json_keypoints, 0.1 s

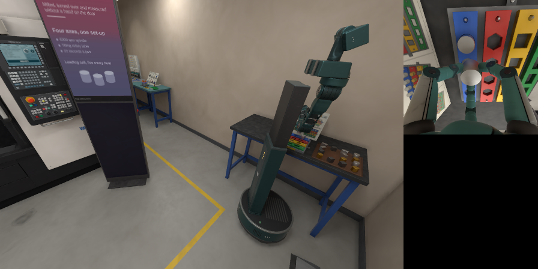R 214 413 109, 0 -1 -100, -89 -45 0, 34, tips 0 -24 152, 22 13 152, -22 13 152. Base. Camera -509 -1096 775, -17 85 -50, 97 22 4
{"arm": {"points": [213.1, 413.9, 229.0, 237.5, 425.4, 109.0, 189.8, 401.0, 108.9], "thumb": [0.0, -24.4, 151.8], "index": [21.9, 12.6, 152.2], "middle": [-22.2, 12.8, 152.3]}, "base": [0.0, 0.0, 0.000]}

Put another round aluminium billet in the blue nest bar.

{"arm": {"points": [204.3, 428.6, 206.8, 220.8, 437.4, 86.7, 186.8, 418.9, 86.9], "thumb": [0.0, -9.7, 146.0], "index": [2.7, 2.1, 142.1], "middle": [-3.0, 1.3, 142.1]}, "base": [0.2, 0.0, 0.000]}
